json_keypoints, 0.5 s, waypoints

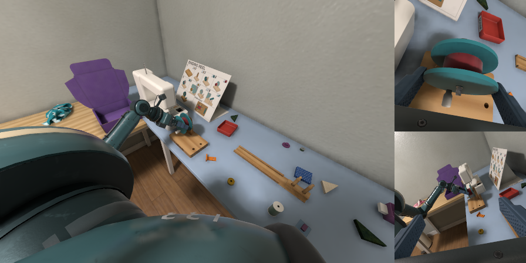R 363 -256 354, 24 97 -7, 93 -25 -27, 110. L 486 391 114, 63 -37 -68, -26 -93 26, 97. Base. Head 32 43. Camera 100 44 536, 62 39 -68, 53 -85 0
{"right": {"points": [334.3, -372.1, 362.3, 303.0, -239.6, 371.2, 424.0, -272.5, 336.6]}, "left": {"points": [410.3, 434.9, 195.1, 471.1, 336.6, 128.6, 501.6, 444.9, 98.4]}, "base": [0.0, 0.0, 0.000], "head": [0.560, 0.746]}

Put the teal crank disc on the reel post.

{"right": {"points": [334.1, -372.1, 362.2, 302.8, -239.6, 371.1, 423.7, -272.5, 336.5]}, "left": {"points": [409.6, 435.1, 194.7, 468.9, 331.1, 129.9, 502.6, 450.8, 96.5]}, "base": [-0.2, 0.7, 0.001]}
